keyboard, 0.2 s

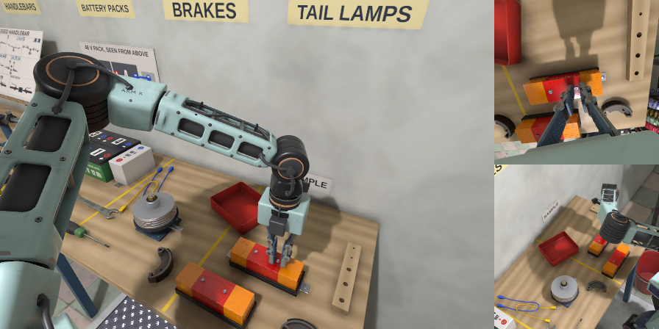R 72 530 404, -1 100 1, 93 1 -38, 15. Camera 608, 0 55 84, 100 1 0

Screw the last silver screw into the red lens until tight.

> r1 q23 z8
